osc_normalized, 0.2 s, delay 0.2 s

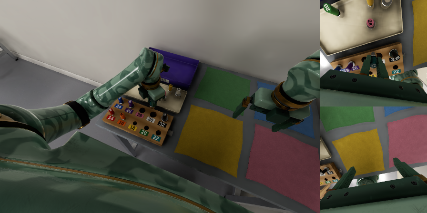R 412 -181 182, 0 0 -100, -1 -100 0, 110. L 399 181 92, 0 1 -100, -50 -87 0, 18. Base. Camera 122 27 578, 48 20 -86, 39 -92 0

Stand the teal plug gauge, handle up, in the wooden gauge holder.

[0.000, 0.000, 0.000, 0.000, 0.000, 0.000, -1.00, -0.162, -0.119, -0.002, 0.000, 0.000, 0.000, 0.73, 0.000, 0.000, 0.000]
